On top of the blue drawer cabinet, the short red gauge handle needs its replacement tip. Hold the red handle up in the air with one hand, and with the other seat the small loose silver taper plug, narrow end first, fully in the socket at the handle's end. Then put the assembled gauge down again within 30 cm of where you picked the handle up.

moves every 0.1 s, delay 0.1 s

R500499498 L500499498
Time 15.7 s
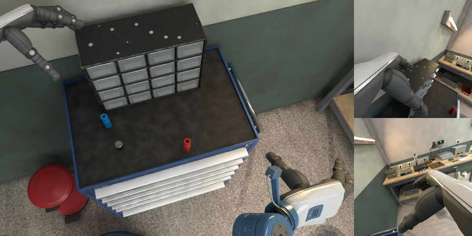C565 R580672301517564575598492484136t521485675i530648677m506649678r482650673l460647646e584687169 L424655375572568489471516406136t521515675i530352677m506351678r482350673l460353646e323718331

hold
Li501500500m501500500r500515502l500503502
Li503500500m502500500r501559491l502531509
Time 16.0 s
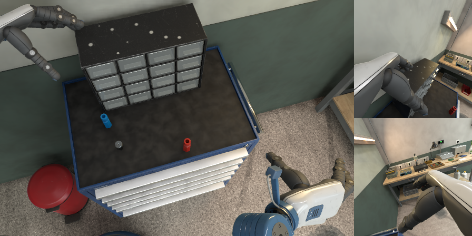C565 R580672300517564575598492484136t521485675i530648677m506649678r482650673l460647646e584687169 L424655375572568489471516406136t521515675i530352677m506351678r482351673l460353646e323718331

Li503500500m503500500r502583458l509576494
Lr503567425l510584453
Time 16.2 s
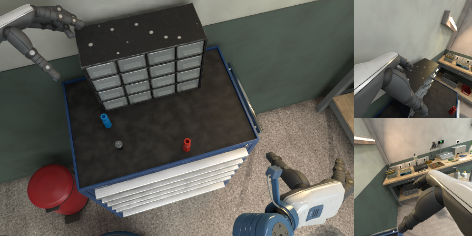C565 R580672300517564575598492484136t521485675i530648677m506649678r482650673l460647646e584687168 L424655375572568489471516406136t521515675i532352677m507351678r483396669l462377654e323718331

Lr501527440l505548435
Lr501505474l502511452
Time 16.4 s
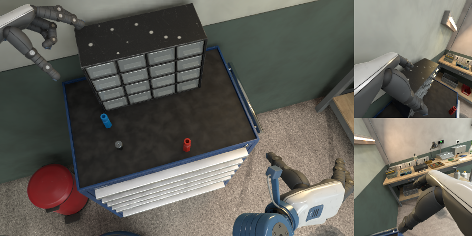C565 R580672300517564575598492484136t521485675i530648677m506649678r482650673l460647646e584687168 L424655375572568489471516406136t521516675i533352677m509351678r485443611l469444618e323718331

Lr501500497l500500484
Lr501500497l501500497
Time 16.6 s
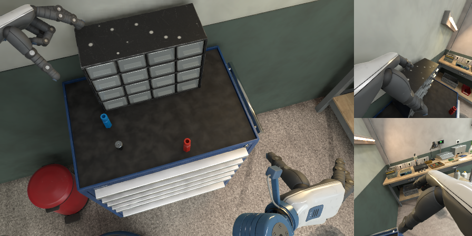C565 R580672300517564575598492484136t521485675i530648677m506649678r482650673l460647646e584687168 L424655375572568489471516406136t521516675i533352677m509351678r485443600l469445589e323718331

Lr501500497l501500497
Ri501500500m501500500r500485502l500497502 Lr500500497
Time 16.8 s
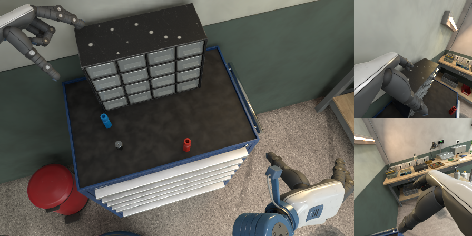C565 R580672300517564575598492484136t521485675i530648677m506649678r482650673l460647646e584687169 L424655375572568489471516406136t521516675i533352677m509351678r486443598l470445588e323718331

Ri503500500m502500500r501441491l502469509 Lr500500497
Rm503500500r502417458l509424494 Ll500499499
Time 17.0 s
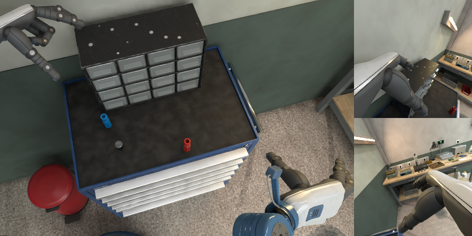C565 R580672300517564575598492484136t521485675i531648677m506649678r482637674l460644648e584687169 L424655375572568489471516406136t521516675i533352677m509351678r486443597l470445586e323718331

Ri502501500r503433425l510416453 Lr500500498
Rr501473440l505452435
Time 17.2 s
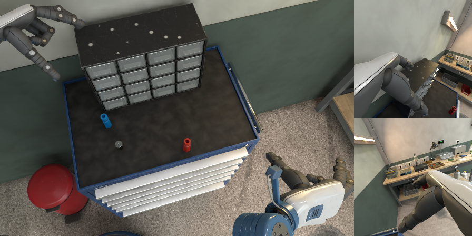C565 R580672300517564575598492484136t521485675i533648677m508649678r484570643l467584648e584687169 L424655375572568489471516406136t521516675i533352677m509351678r486443595l470445585e323718331

Rr501495474l502489452
Rr501500497l500500484
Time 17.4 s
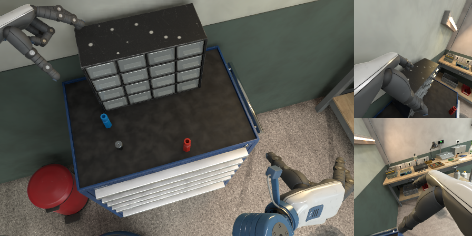C565 R580672300517564575598492484136t521484675i533648677m509649678r485557600l469554596e584687169 L424655375572568489471516406136t521516675i533352677m509351678r486443594l470444585e323718331

Rr501500497l501500497
R500497498r501500497l501500497 L500496498
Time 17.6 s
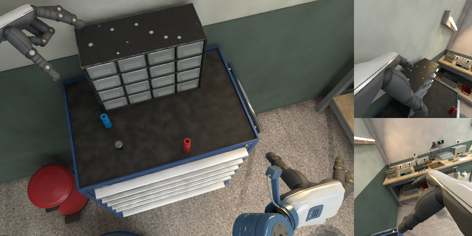C565 R580672300517564575598492484136t521484675i533648677m509649678r486556600l469554589e584687169 L424655375572568489471516406136t521516675i533352677m509351678r486443594l470444585e323718331

R500492498r500500497l501501496e500494501 L500491498e500492501
R500485498r500500497l500500498e500486501 L499485498e500485500
